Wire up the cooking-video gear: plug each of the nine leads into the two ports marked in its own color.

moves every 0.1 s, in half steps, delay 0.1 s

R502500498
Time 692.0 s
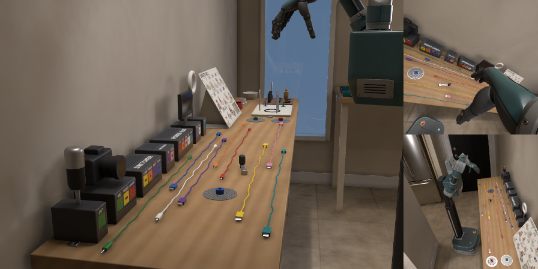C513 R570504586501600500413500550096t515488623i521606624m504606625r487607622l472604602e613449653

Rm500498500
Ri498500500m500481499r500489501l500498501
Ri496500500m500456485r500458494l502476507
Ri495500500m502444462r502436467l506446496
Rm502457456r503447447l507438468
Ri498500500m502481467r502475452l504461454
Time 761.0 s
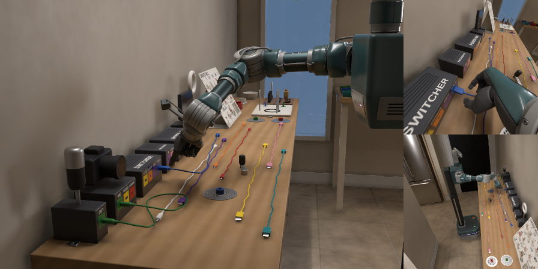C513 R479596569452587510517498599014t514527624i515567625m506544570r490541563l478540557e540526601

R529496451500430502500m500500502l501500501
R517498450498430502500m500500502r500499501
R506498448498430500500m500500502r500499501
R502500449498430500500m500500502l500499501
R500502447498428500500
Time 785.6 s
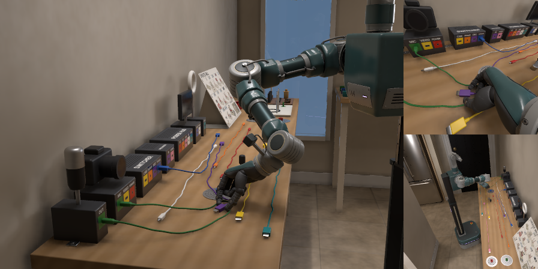C513 R514612518457585471445500583012t515528624i515566625m507543574r490541566l479539559e533536581

R502506500
Rt499498501
hold
Rt498497501
hold
Rt498502500i499498500
Rt499505500i500496500
R502504498
Rt499505500i500495500
R500504500t499506500i501495500
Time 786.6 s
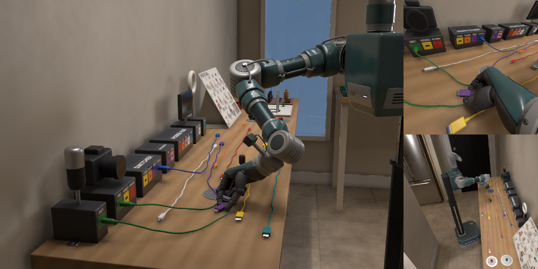C513 R514612518457585471445500583009t516530625i515564625m507543574r490541566l479539559e533536581

Rt499504499i500497499
Rt499509497i501492497m500500498r500500499l500500499
Rt500514495i502488495m500500497r500500497l500500497
R502500500t501522491i504480492
R502492502t502530487i505474488m500500497r500500497
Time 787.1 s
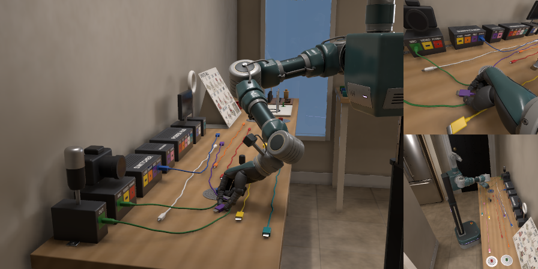C513 R514612517457585471445500583006t516532625i516561625m507543573r490541565l479539558e533536581

R504480499i505473488m500500497r500500497l501501498
R510470498t501521492i502479492m500500497l501501498
R512472498t500513496i502487496m500500497r500500497l501501498
R510484498t500512496i502488496m500500497r500500497l500500498
Rm500500497l500500498
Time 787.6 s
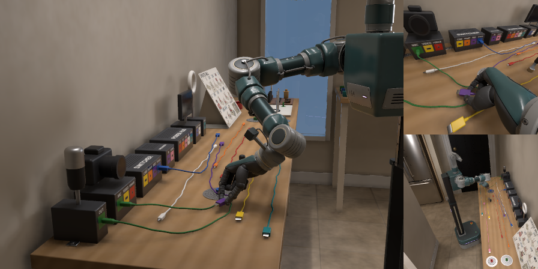C513 R515607518457585472445500583004t516534624i515561625m507543568r490541560l479540555e533534581

Rm500500497r500501497l500500498
hold
R502498500m500501498l500501498
R500490500
R498478502498502502500m500501498r499501499
R493468507497510507500
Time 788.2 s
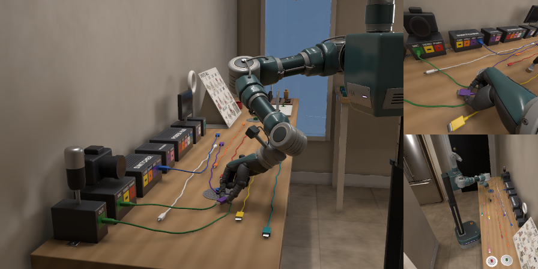C513 R515606517457586472445500583005t516533624i515562625m507544564r490541557l478541551e532533581

R487464515494516511500
R476466523491526518500
R469472531491532524500
R468480533493534526500e501498494
R473488528494530524500e501488485
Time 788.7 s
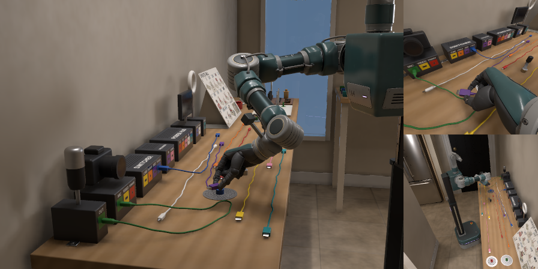C513 R510598522443578476459499591005t516533624i515561625m507545563r490542556l478541551e532531583

R480490520496524519500e502492487
R486494513496516513500e501496494
Re501504496
R500498502500502502500
R502498500
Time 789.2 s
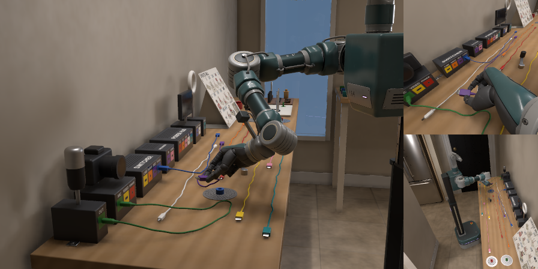C513 R504596528429568484477498597005t516533624i515561625m507545563r490542556l478541551e532530581

hold
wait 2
B500501499
B502507495
B505518486
B508532475
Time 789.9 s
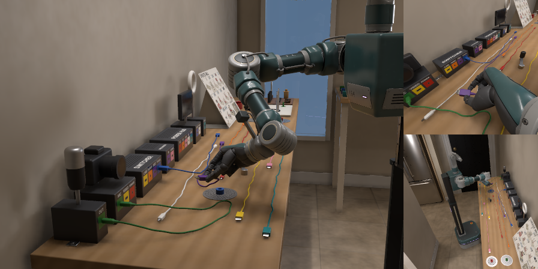C513 R504596528429568485477498597005t516533624i515561625m507545563r490542556l478541551e532530580

B511545465
B514554459
B516559455
R502500500 B517560453
B516557454
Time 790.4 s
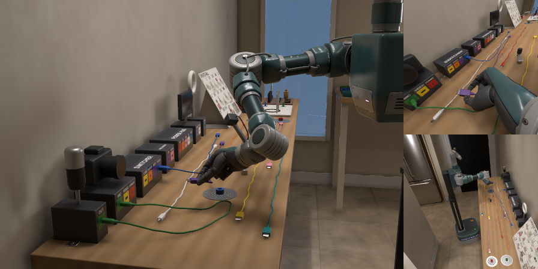C513 R498596520427568494489497599005t516533624i515561625m507545563r490542556l478541551e532530569

B514551459
B511543467
B508532475
B505518485
hold
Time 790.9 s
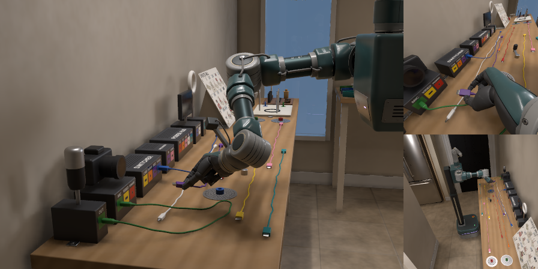C513 R489596514427568503502497600005t516533624i515561625m507545563r490542556l478541551e530530558

hold
hold
hold
hold
hold
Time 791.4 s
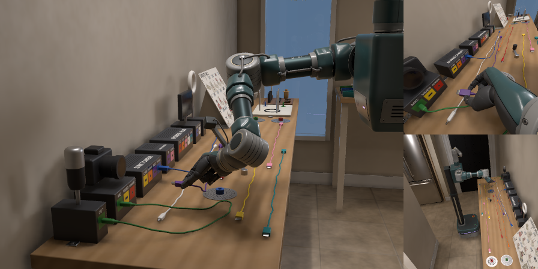C513 R489596515427568504503498600005t516533624i515561625m507545563r490542556l478541551e530530558

hold
hold
Rt501512496i502487496r500501500l500501500
hold
hold
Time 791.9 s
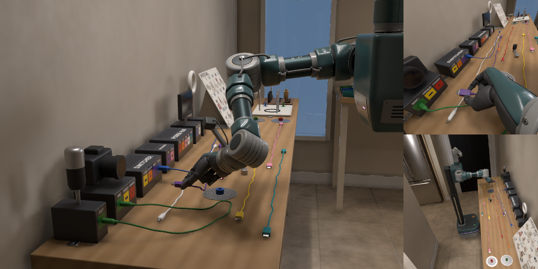C513 R489596514427568504503498600005t516533624i515561625m507545563r490542556l478541551e530530558

R500498510500504498500
R496498523502508498500
R494498550502516498500
R494498573502520498500
R497492596501524496500
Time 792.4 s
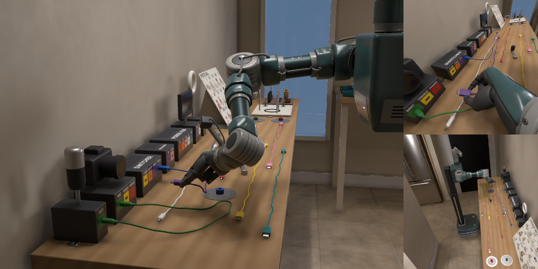C513 R488596519428569508508497600005t517533624i515561625m507545562r490543556l478542551e530530561

R499486608503524493500
R498476611500524490500
R494468605499522484500e516448568
R480464594496520482500
R465466578496520482500t500514496i502486495e512432528
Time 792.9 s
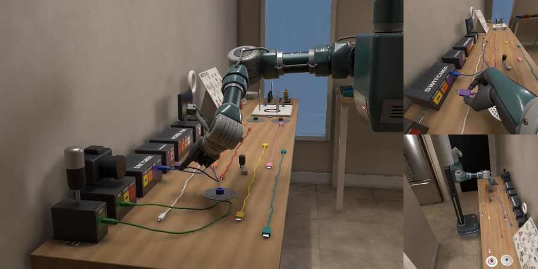C513 R487592546437575522528495596005t517533624i515561625m507545562r490543556l478542551e533524578

R453484560497518486500t500513496i502487495
R449498543500514490500t500514496i502486495
R463528528501510494500t501518494i503483494
R475542517500506498500t501513496i502488496
R489554506t500514495i502486495
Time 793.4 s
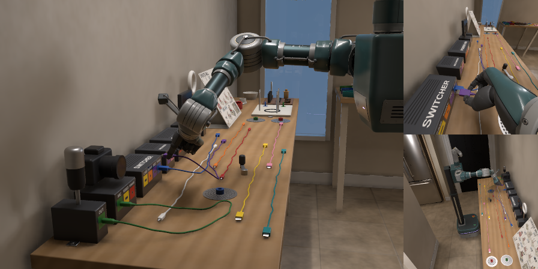C513 R477590561449581528540493591005t517533624i516561625m507545562r490543556l478542551e534517581

R498554500500500500500t500513496i502488496
R502544498
R504530497e502530500
R502512498
hold
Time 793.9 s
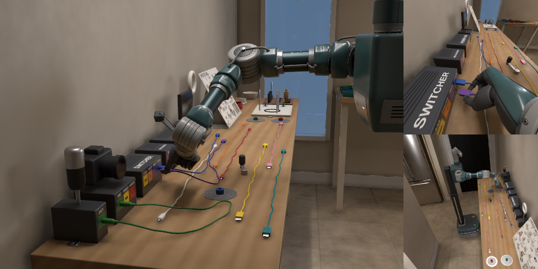C513 R475602562450582529541493591005t517533624i516561625m507545562r490543556l478542551e533525579

R502498498
hold
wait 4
R498500500500496502500
R496500501498492502500
R494500501498490502500
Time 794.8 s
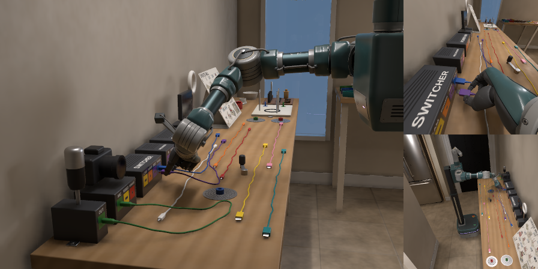C513 R475602562449581528540494591005t517533624i516561625m507545562r490543556l478542551e534526579

R494500501497492505500
R496500501499494504500
hold
hold
R502498498
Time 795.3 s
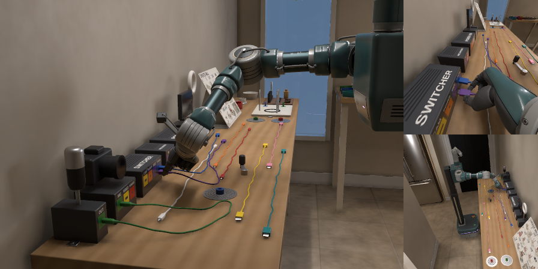C513 R473603563446581524535496594005t517533624i516561625m507545562r490543556l478542551e534525581

R498498498
R494498501
R492498502
R492498502
R492498500
R491500496500504500500t500514495i503486495
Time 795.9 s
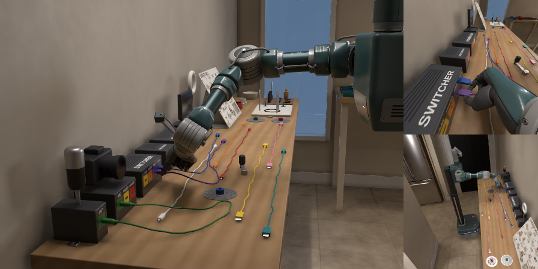C513 R472603563446581524535496594005t516533624i516561625m507545562r490543556l478542551e534525581

R488500492500508500500t501517494i503483494
R491500498500508500500t502520493i503480492
R493498505500506500500t503522492i503477491
R493498505500504500500t504525490i505474488
R492498500500504502500t506527489i506472487
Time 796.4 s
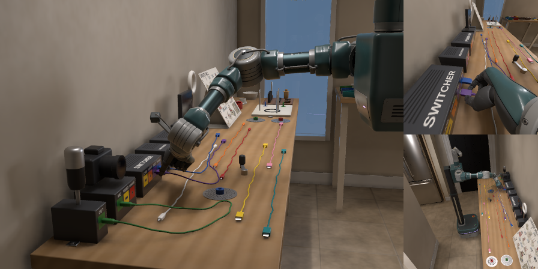C513 R470603563448581526539496592004t514534624i515561625m507545562r490543556l478542551e534527578

hold
hold
R494500499
hold
hold
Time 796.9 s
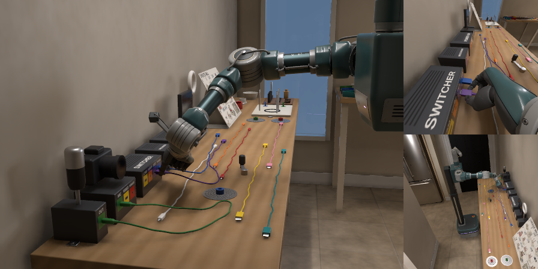C513 R470603563448581527541496591003t513535623i515561625m507545562r490543556l478542551e533527577

R492498502500504500500t508531486i507468484
R488498502500508500500t509534483i508465481
R486498501500510502500i508464480
R486500503500508502500
R490500502500506502500t509534482
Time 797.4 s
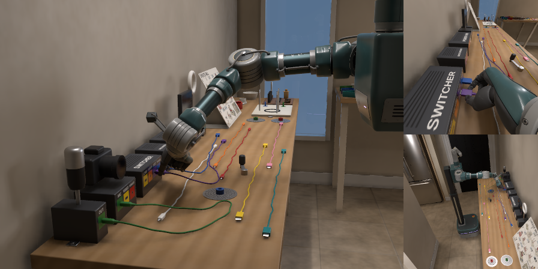C513 R469603563449581529545496589003t513535623i515561625m507545562r490543556l478542551e533528576

hold
hold
R489498504500504502500
R483498505500506502500
R481498506502510502500t511533483i508464481
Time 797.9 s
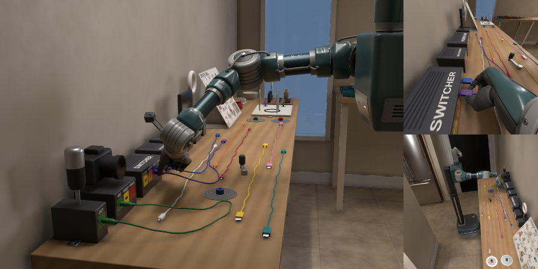C513 R469603563450581531548496588002t513536623i515562625m507545562r490543556l478542551e532529574

R482500504500510502500
R484500503500506502500t509533483i508463480
hold
hold
hold
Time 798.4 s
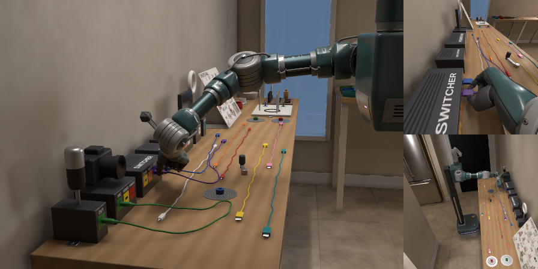C513 R467602563452581534553496585001t508538622i515563625m507545562r490543556l478542551e532530571

hold
R493500504t506517494i504479493
R495500503t501500500i500499500
R496500501t500499500i500501500
R500500500t500498500i499501499
R506498499t501498500i500501499
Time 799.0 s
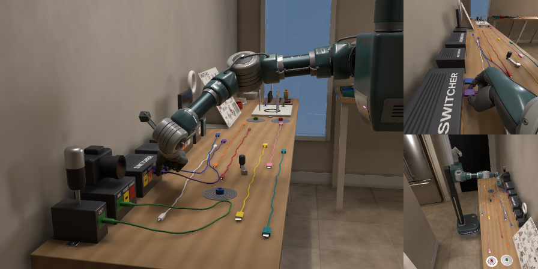C513 R466602564452581534553496585004t507537622i515566626m507545562r490543556l478542551e532530572

R510494498t501497500i500502500
R510492498t501497500i500502500
R511488496
R520482496500498500500i500499500
R530472496500494500500t501497501m500499502r500499502l500499501
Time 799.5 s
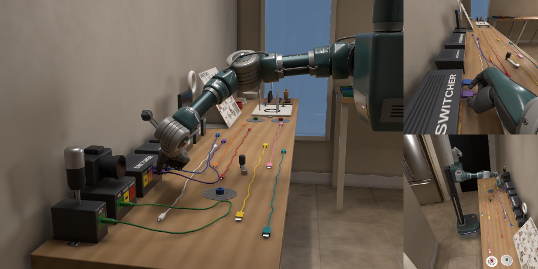C513 R468601563451581534553496585008t508533622i515568625m507545562r490543556l478542551e532529573

R553464502500482498500t504496502m500499506r500497503l501498503
R575458506500472498500t505495502m500498507r500498506l501498506
R590462513500464498500t505497502m499499507r500500504l500499503
R588468513498462498500t503498501m499500502r500500503
R569478509498468498500m500500502r500500502l500500502
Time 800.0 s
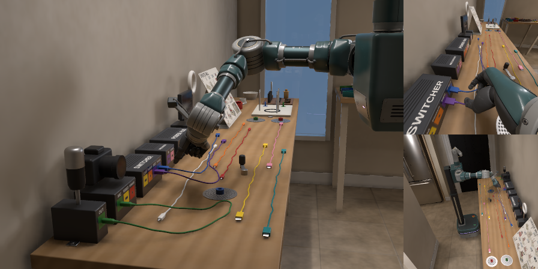C513 R484592565446581522533496594012t513528624i515567625m506542570r490541562l478540556e537519588

R545486503500478498500t501499500m500500502r500500502
R522494500r500500502
Rm500500502r500500502l500500502
Rm500501502r500500502
Rl501500501
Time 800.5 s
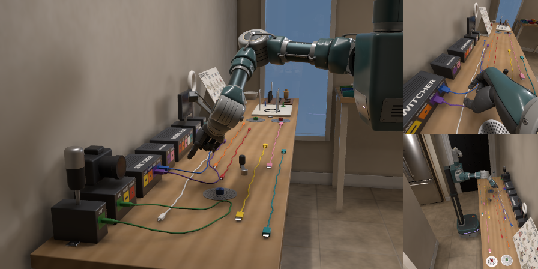C513 R492590566444582515521497598013t514527624i515567625m506542572r490541564l478540558e543514598

hold
R504498497m500501501r500499501l501499501 B499497498
B494489492
B488477483
B481465474
B476456468
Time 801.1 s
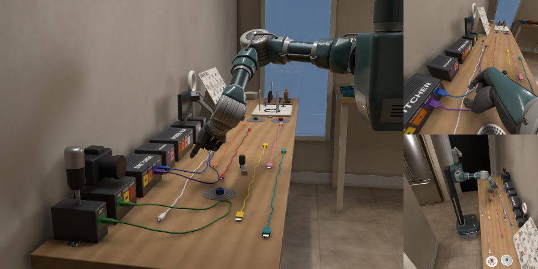C513 R495590571445582516523496597013t515527624i515567625m507544574r490540566l479539560e547514603

B473452465
B473451464
B475455466
B479462471
B485472479
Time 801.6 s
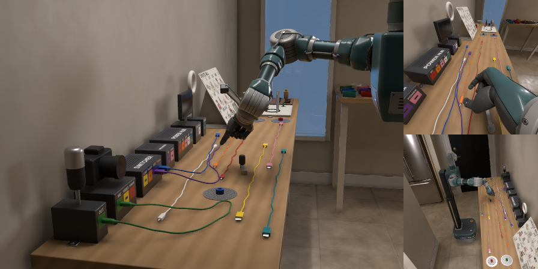C513 R521589608447582522534497594013t514527624i515567625m507544574r490540566l479539560e575514632

B491484488
hold
hold
hold
hold
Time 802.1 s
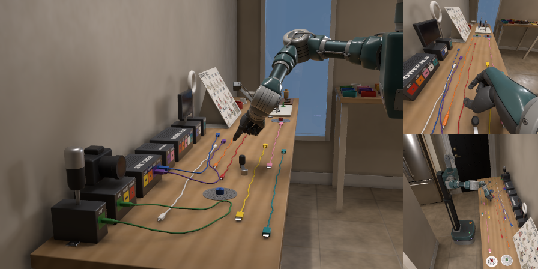C513 R530590618448582524538497592013t514527624i515567625m507544574r490540566l479539560e585514640

hold
hold
hold
hold
hold
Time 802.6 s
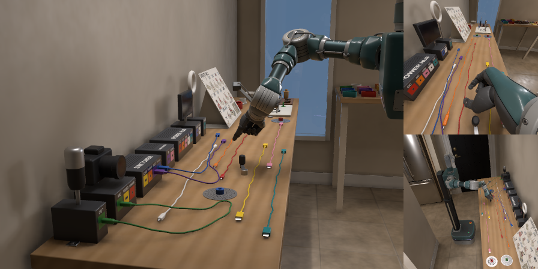C513 R530590619448582524538497592013t515527624i515567625m507544574r490540566l479539560e585514641

R500500498500494500500
R498502500500484500500
R494504501500470498500
R492508502500458498500
R486510503500446498500
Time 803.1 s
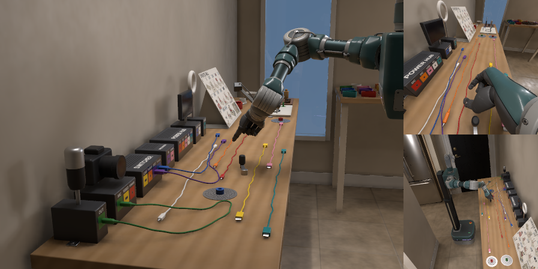C513 R529590619446582519528497596013t515527624i515567625m507544574r490540566l479539560e587513643

R480510502497438496500
R474508501499436496500
R472508502499434496500e558506544
R469510500499434496500e567524550
R470510502499434496500e571542549
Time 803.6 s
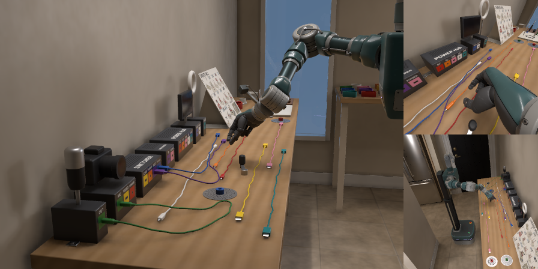C513 R523593618447584489477498597013t515527624i515567625m507544574r490540566l479539560e598510652

R470516502500434498500e565542542
R472522502500436498500e553544530
R476528501502442498500e537540521
R482530500502450498500e525538511
R488522500500462500500e513524506
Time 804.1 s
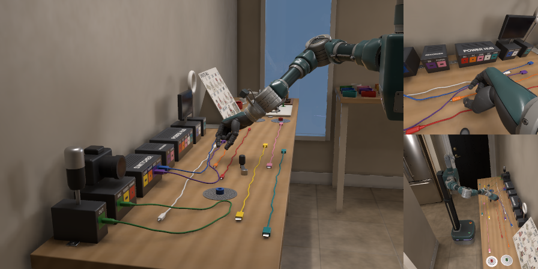C513 R516598618463586464429500571013t515527624i515567625m507544574r490540566l479539560e612520661

R492518500500476500500e507514503
R496506499500488500500
hold
hold
hold
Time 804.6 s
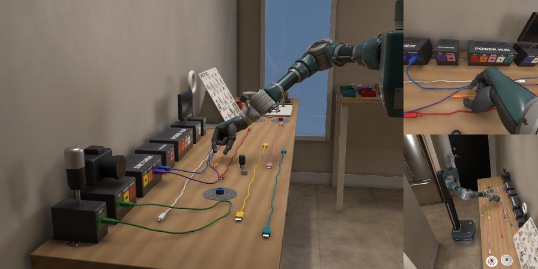C513 R515602618472586457417500555013t515527624i515567625m507544574r490540566l479539560e613523661

hold
R499502494500494500500
R496504491500488500500t501511497i501489497m500500499r500501499l500500499e498508498
R491510487500478500500t501502500i500498500m499500500r500501500l500501500e491506496
R489514484500472500500t501508498i501492498r500500499l500500499e482504491
R488516480500466500500t502519494i503482493m500500498r500500497l500500498e473488487
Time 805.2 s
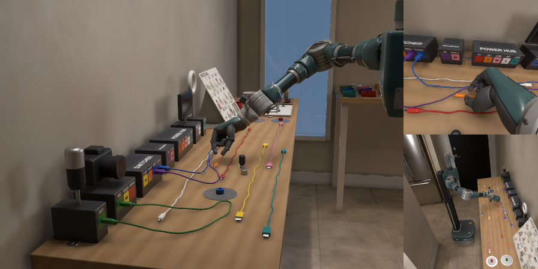C513 R514604616477586454411500546006t515532623i516561624m506544574r490541566l479539559e612524661

R487516478500466500500t500498500i500501500m500500501r500499500l500499500e457472480
R488516482500472502500t500508498i501493498m500500499r500500499l500500499
R491518487500480502500t499490503i498511504m500500502r500500502l500500502
R497516495
R501512496502496500500m500500501
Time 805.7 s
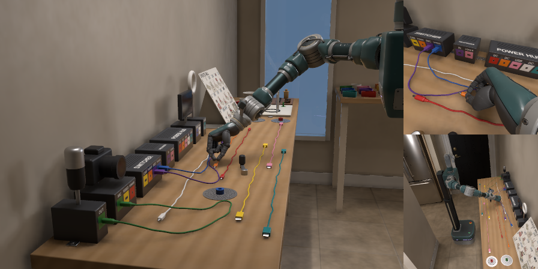C513 R511608612488586450403500524000t515537622i516557624m506544574r490540565l478539559e603519656

R507508496
R507504496
R505504497
R503506495
R501508496
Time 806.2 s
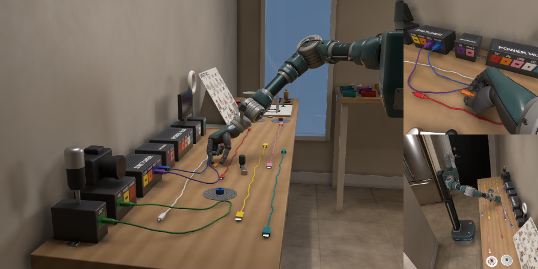C513 R512610613488586450403500523008t515531624i515563625m506544575r490540566l478539560e602520656

R502510498
hold
hold
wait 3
R504504497t499499501
hold
